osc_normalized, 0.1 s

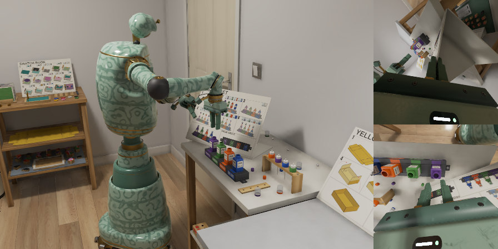R 403 -407 153, 1 0 -100, -48 88 0, 24. L 351 -126 115, 26 -81 -53, 67 55 -50, 3. Base. Camera 85 -1880 691, 12 94 -33, 99 -13 -3

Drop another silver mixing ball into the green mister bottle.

[0.000, 0.000, 0.000, 0.000, 0.000, 0.000, 0.57, 0.002, -0.001, 0.001, 0.000, 0.000, 0.000, 0.97, 0.000, 0.000, 0.000]
